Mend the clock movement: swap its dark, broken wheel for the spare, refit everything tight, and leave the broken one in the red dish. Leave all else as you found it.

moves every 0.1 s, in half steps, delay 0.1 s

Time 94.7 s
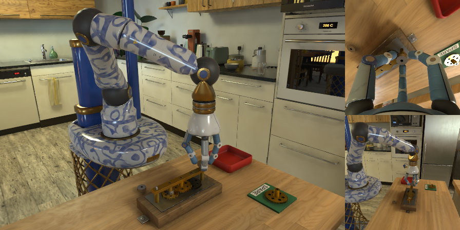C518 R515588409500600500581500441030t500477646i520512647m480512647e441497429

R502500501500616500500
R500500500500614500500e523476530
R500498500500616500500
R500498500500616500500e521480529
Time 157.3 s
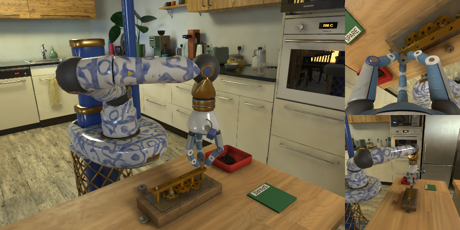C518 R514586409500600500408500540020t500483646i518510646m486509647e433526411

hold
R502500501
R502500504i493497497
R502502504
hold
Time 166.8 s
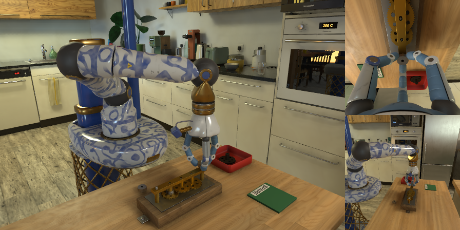C518 R515588409500600500513500599020t500482646i516509646m485510646e434515416

R500498500500616500500e508462520
R499498502500616500500
R500498500500616500500e510464524
R502498501500616500500
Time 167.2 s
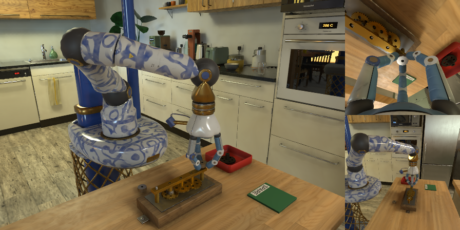C518 R515588408500600500585500553020t500482646i516509646m485509646e436507421

R500496500500618500500e515464527
R502498501500618500500
R502498501498616499500e519464530
R502496501498616499500
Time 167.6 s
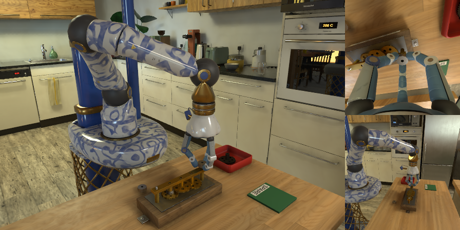C518 R514589408500600500597500478020t500482647i516509646m485509646e439501426

R502496501500616500500e521468529
R502498501500616500500
R502498501500616500500
R502496501500616500500e523476530
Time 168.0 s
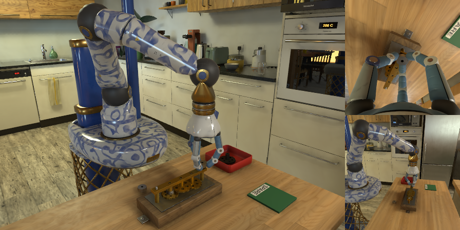C518 R514589409500600500544500410020t500482646i515509646m484509646e444493432

R502496501500616500500
R502498501498616499500e521480529
R502498501498616499500
R502496501500616500500
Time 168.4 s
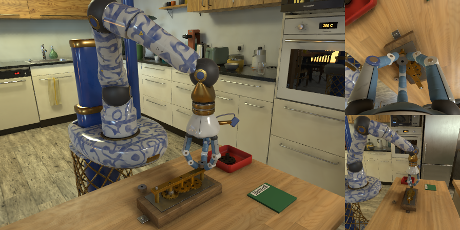C518 R514589409500600500448500414020t500483646i515510646m484510646e450487441

R502496501500616500500i491493495m510492495e522486525
R502496501500616500500
R502496501500608500500
R502496501500566500500
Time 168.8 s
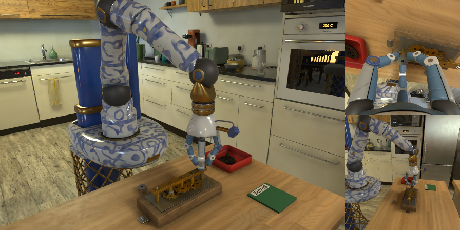C518 R514589409500600501403500475020t500483646i516510646m484510646e454485445

R502496501500524500500
hold
hold
R500500500500500500500
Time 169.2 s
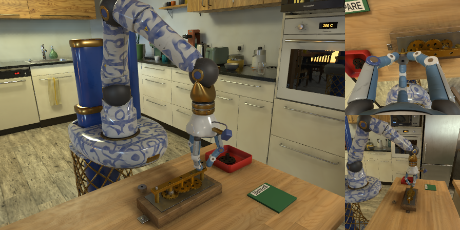C518 R514589409500600500400500495020t500483646i516510647m484510646e456484447

hold
hold
hold
R502498501500496500500t500506497i491493495m509493495
R502496501500494500500t500503499i496497498m504497498
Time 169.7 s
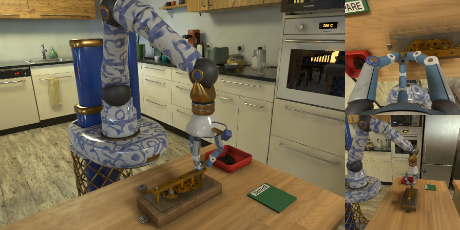C518 R514589409500600500400500495020t500483646i516510647m484510646e456484447

R502496501500494500500t500499500i501500500m499500500
R502498501500486500500t500499500i501500500m499501500
R500498500500448500500t500498500i501500500m498500500
R498500499500406500500t500497500i501500500m498501500
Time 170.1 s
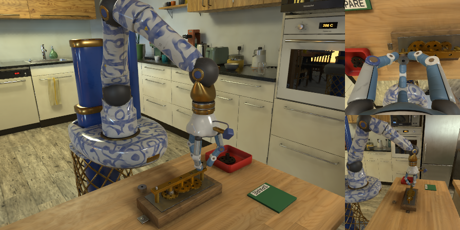C518 R515588409501600500403501476024t500482646i518512647m482511647e455484446

R500500500500386500500t500496500i502501500m497501500e479514474
R500500500500382500500m498501500
R498500499500384500500t500498500e476516471
R499500502500384500500
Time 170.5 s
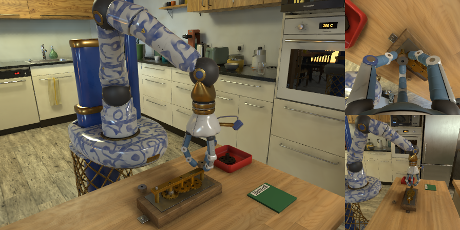C518 R515588409500600500447500415029t500478646i519512647m480512647e452486442

R500500500500384500500t500499500i501500499e477520470
R500500500500384500500
R498500499500384500500t500499500i501499500e475526469
R499500502502382501500
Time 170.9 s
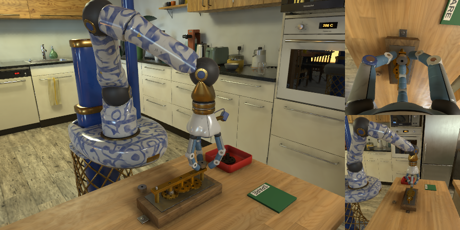C518 R515588409500600500532500405030t500477646i520512646m480512647e446490436

R500500500502384501500e478532465
R500502500500384500500
R500502500500384500500e478534468
R500500500500384500500
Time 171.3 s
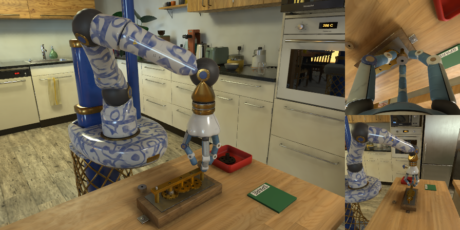C518 R515588409500600500597500476031t500477646i521512647m480512647e440499427

R500500500500384500500e480538469
R499500502500386500500
R500500500500384500500
R500500500500384500500e488540472
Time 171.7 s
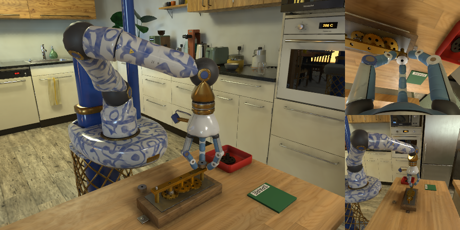C518 R515588409500600500586500551031t500477646i521512647m480512647e437505422

R500500500502382501500
R500502500500384500500e491540477
R502500501500384500500
R499500502500384500500e494538481
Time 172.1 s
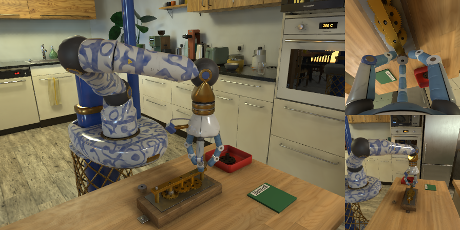C518 R515588409501600500514500599031t500477646i521511647m480512647e434514417

R500500500500384500500
R500500500500392500500e496534485
R500500500500432500500
hold
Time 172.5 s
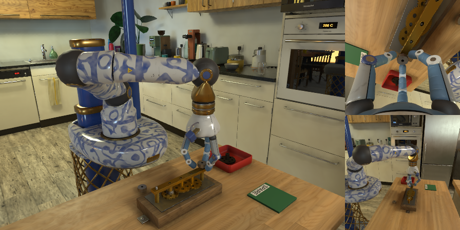C518 R515588409500600500438500578031t500477646i521511647m480512647e433522413

hold
hold
Rt500505500i495497500m504497500
R500500500500502500500
Rt500505500i495497500m504497500
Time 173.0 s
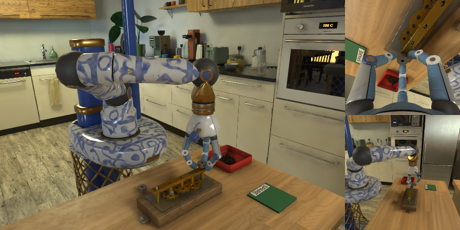C518 R515588409500600500435500576025t500480647i518510647m482510647e433523413

R500500500500504500500t500505500i494497500m505497500
Rt500501499i497498498m503499498
R500500500500510500500t500504498i493496496m507496497
R500500500500550500500t500508496i489494493m510494494
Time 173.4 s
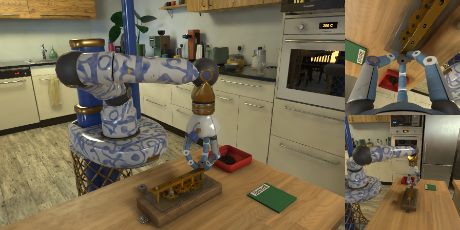C518 R515588409500600500437500578022t500481647i517509647m483510647e433522413

R500498500500594500500i488494494m511493494e504472512
R500498500500614500500
R500498500500616500500m510494495e505464518
R499498502499616502500
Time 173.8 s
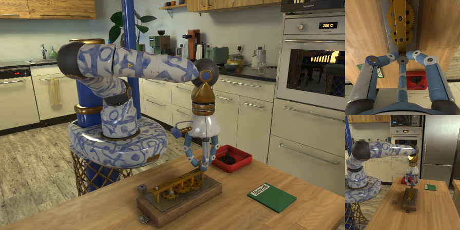C518 R515589408500600500501500600020t500482646i516508647m485509646e434517415

R500498500500616500500e510462521
R502498501500616500500
R499496502500616500500e513464523
R502496501500618500500
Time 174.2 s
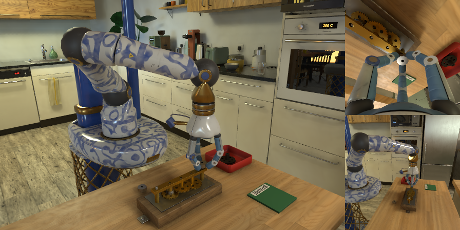C518 R515589408500600500579500562020t500482646i516508647m485509646e436508420

R502498501500616500500e515464527
R501496503500616500500
R500496500500616500500e519466530
R500498500500618500500
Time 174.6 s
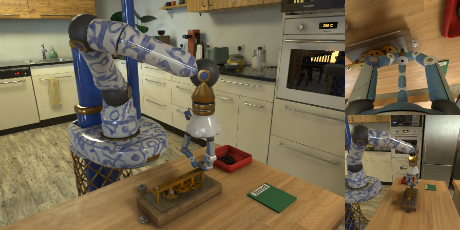C518 R514589408500600500598500478020t500482646i516508646m484508646e439500426

R502498501500616500500e521468529
R502496501499616502500
R502496501500616500500e522472532
R502498501498616499500
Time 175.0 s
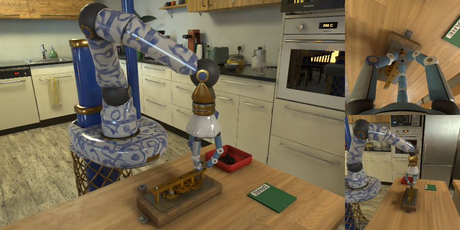C518 R514589408499600500544501410020t500482646i516508646m484508646e445493433

R502496501498616499500e521478529
R502496501500616500500
R502498501500616500500
R502496501500616500500e522484527
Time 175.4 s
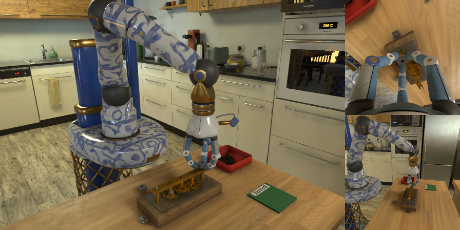C518 R514589409500600501448500415020t500482646i515509647m484509647e451487441

R502496501500616500500
R502498501500616500500
R502496501499608502500e518490520
R500496500499566502500
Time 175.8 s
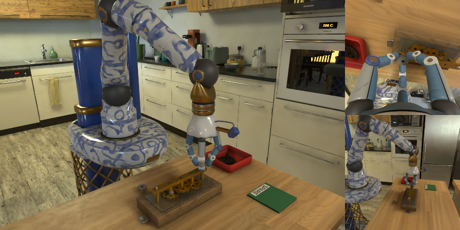C518 R514589409500600500401500484020t500483646i516509647m484510647e455485446

hold
hold
R500496500500500500500
hold
Rt500505498i491495496m508494496
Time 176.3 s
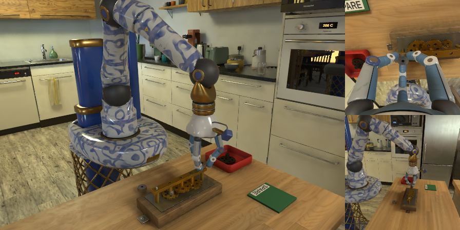C518 R514589409500600500400500494020t500483646i516509647m484510647e456484446

R500498500500498500500t500502499i497498499m503498499
Rt500499500i501500500m499500500
R500496500500498500500t500499500i501501500m499501500
R500498500500488500500t500498500i501501500m498501500
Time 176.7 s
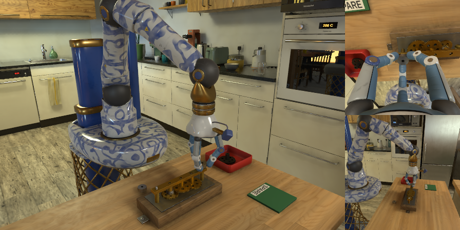C518 R514589409500600500400500493023t500482646i517510647m483510647e456484446

R500500500500448500500t500497500i502501500
R500500500500406500500t500497500i503501500m497502500
R500500500500388500500e477512477
R500500500500384500500t500498500i502501499m499501499
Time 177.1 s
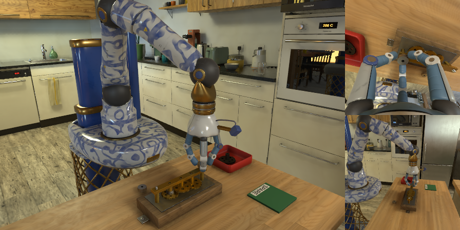C518 R515588409500600500415500447028t500479646i520511647m481512647e454485445

R500500500500384500500
R499500502500382500500e474518470
R499500502502382501500
R498500499502384501500
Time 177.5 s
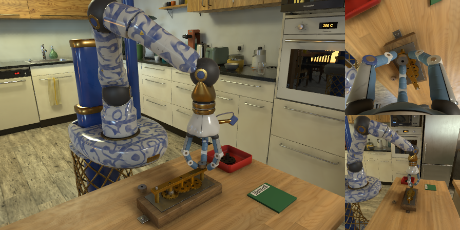C518 R514589409500600500489500401031t500477646i521512647m480512646e449488439

R500500500501386498500i499500500e474526468
R500500500501384498500
R498500499500384500500e478532465
R502500501500382500500
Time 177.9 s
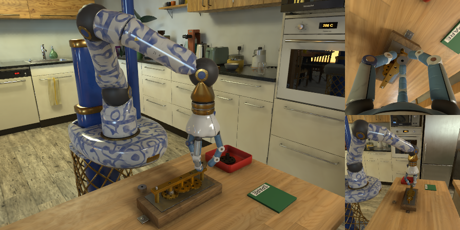C518 R514588409500600500570500428030t500477646i520512646m480512646e443494432

R500500500502384501500e481536468
R498502499502384501500
R500502500500384500500e483538469
R500500500500384500500
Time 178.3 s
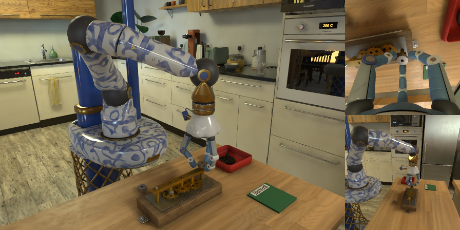C518 R515589409500600500598500520030t500477646i520512646m480512646e438503423

R499500502500382500500e485538473
R500500500500384500500
R500500500500384500500e490540476
R502500501500384500500
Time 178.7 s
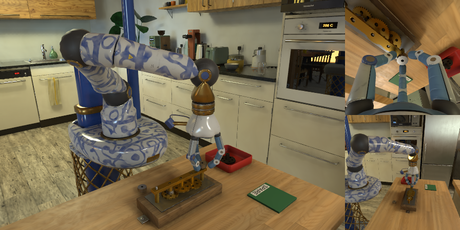C518 R515588409500600500546500589030t500477646i520512646m480512646e435512418

R500500500500384500500e492538480
R499500502500384500500
R499500502500384500500e495538482
R500500500500392500500
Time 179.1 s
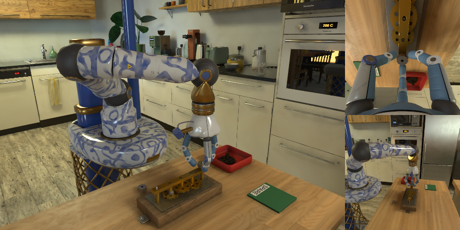C518 R514588409500600500460500592030t500477646i520512646m480512646e433520414

R501500498500434500500
R502500501500476500500
hold
hold
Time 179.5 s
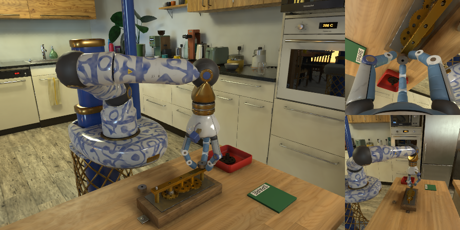C518 R515588409500600500434500575030t500477646i520512646m480512646e433523413

R498500499500502500500t500502500i498499500m501499500
Rt500505500i496498500m503497500
R500500500500504500500
Rt500505500i496497500m503498500
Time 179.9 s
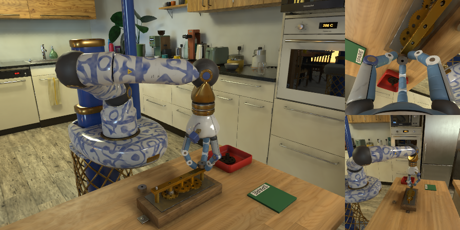C518 R514589409500600500435500576025t500480647i518511647m482511646e433522413

R500498500500502500500t500499500i496497500m504498500
R499498502500510500500i500499500
R499500502500552500500t500502499i498499499m501500500e499490504
R500500500500594500500t500507498i494497497m503498498
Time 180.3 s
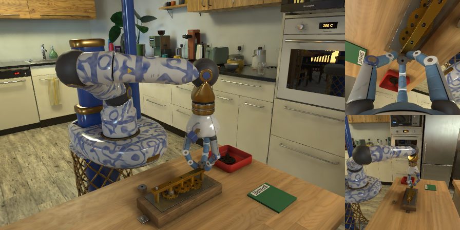C518 R514588409500600500443500582023t500479647i517509647m484509647e433522413

R500500500500612500500t500510497i489495495m508495496e506466516
R502498501500616500500t500510496i487494494m510493494
R502498501500618500500e509464518
R500498500500616500500
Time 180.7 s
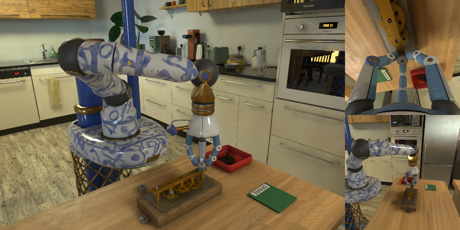C518 R514589409500600500534500594020t500482647i516508647m485510646e434513417

R500498500500616500500e511462522
R500498500499616502500
R500498500500616500500e515462525
R500498500498618499500
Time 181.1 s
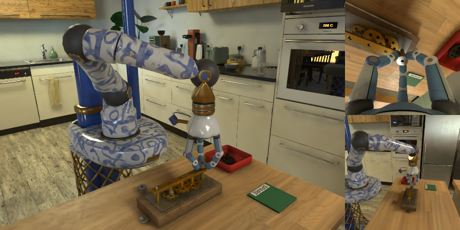C518 R514589409500600500595500533020t500482647i516508647m485510646e437505423

R500498500500616500500e517466528
R502498501500616500500
R500498500500616500500e520468528
R500498500500616500500
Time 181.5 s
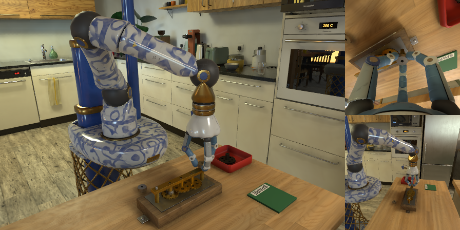C518 R514589409500600500590500457020t500482647i516508647m485510646e440499428

R500498500500616500500e523470530
R500496500500616500500
R500498500500616500500e523476530
R502498501497616501500
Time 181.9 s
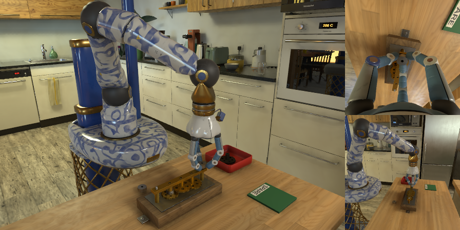C518 R514589409500600501523501403020t500482646i516508647m485510646e445492434

R502496501499616502500e523478530
R502496501500616500500
R500498500498616499500
R499498502498618499500e519486525
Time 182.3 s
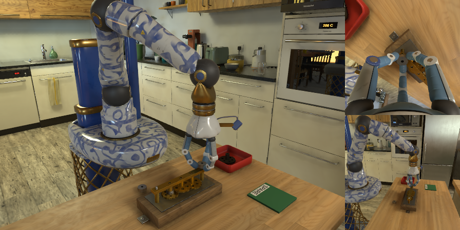C518 R514589408500600500431500428020t500483646i515509647m485510646e452486442

R501496503500616500500
R502496501500608500500
R502498501500566500500
R502496501500522500500
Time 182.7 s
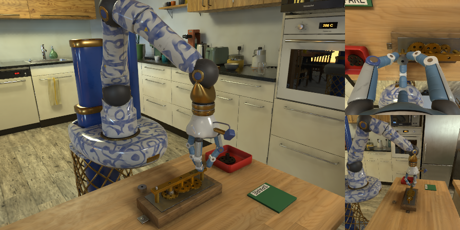C518 R514589408500600500400500493020t500483646i516509647m485511646e456484447

hold
Ri487494494m509491495
Rt500506497i490495495m507493496
Rt500502499i497498499m503498499
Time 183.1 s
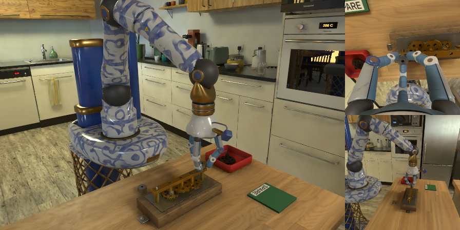C518 R514589408500600500400500494020t500483646i516510647m485511646e456484447

R501498503500496500500t500499500i501500500m500501500
Rt500499500i501500500m499501500
R500498500500488500500t500498500i501500500m498501500
R500498500500448500500t500497500i501500500m498501500e489506485
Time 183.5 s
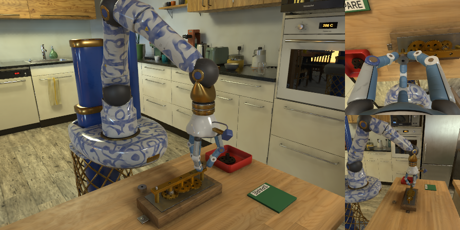C518 R515589409500600500401500490024t500481646i518511648m483512647e456484447

R500500500500406500500t500496500i502501499m497501500
R498502499500386500500i502501499m498501499
R500500500502384501500i502501499m499500500e476516471
R500500500502382501500t500499500m499499500
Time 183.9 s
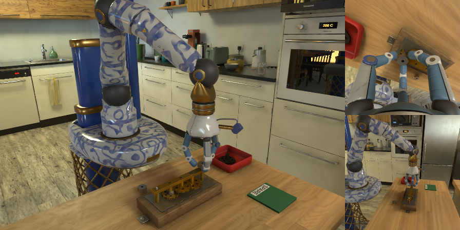C518 R515589409500600500429500429029t500478646i520511647m481513646e453486443

R498500499500382500500e474520470
R499500502500384500500t500499500m499499500
R500500500500384500500e474524470
R500500500500384500500
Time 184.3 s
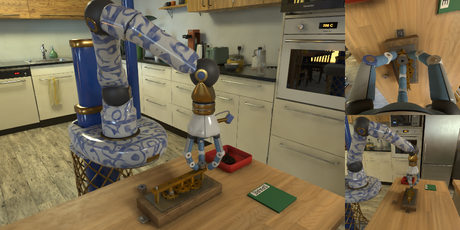C518 R515589409500600500511500401030t500477646i520512646m480512646e447490437

R498500499502384501500
R500500500502384501500e476532464
R500500500503382499500
R500502500500384500500e476536467
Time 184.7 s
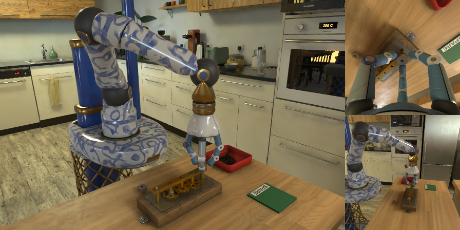C518 R515589409500600500584500446031t500477646i520512646m480512646e442496430

R500502500500384500500
R500500500500382500500
R500500500500382500500e483538472
R499500502500384500500
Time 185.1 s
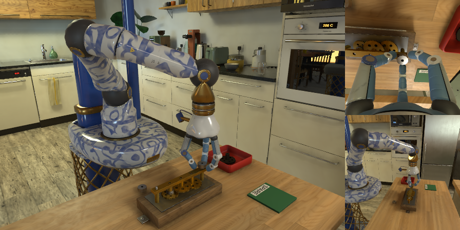C518 R515589409500600500590500543031t500477646i520512646m480512646e436506422

R500500500502384501500e486540474
R500500500500382500500
R500500500500382500500e491540477
R499500502500384500500
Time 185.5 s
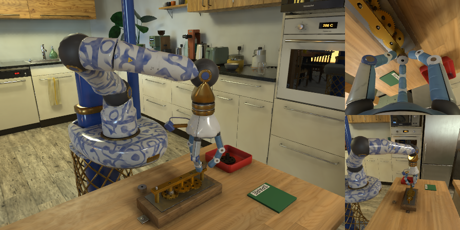C518 R515589408500600500534500594031t500477646i521512646m480512646e434512418

R500502500500392500500e495536482
R500500500500434500500
R500500500500478500500
hold
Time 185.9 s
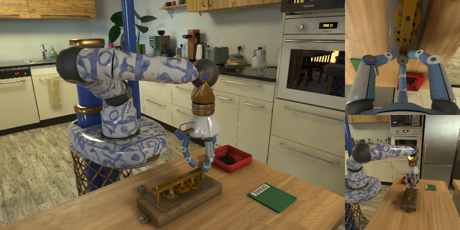C518 R515589408500600500473500596031t500477646i521512646m480512646e433519414

hold
Rt500502500i498499500m502498500
R500498500500502500500t500505500i496498500m504497500
R500498500500504500500
R500500500t500505500i496498500m504498500
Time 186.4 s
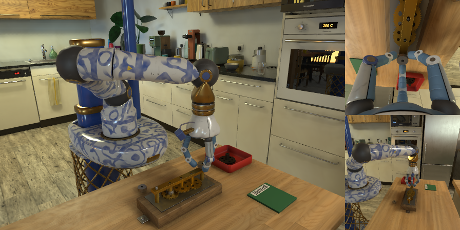C518 R514589408500600500474500596024t500480647i518510647m483510646e433519414

R500500500500502500500t500499500i496498500m504498500
R500500500500510500500t500501499i499499499m501499499
R502500501500552500500t500506497i493496496m507496496
R502500501500594500500t500511496i487493493m513492493e505472513
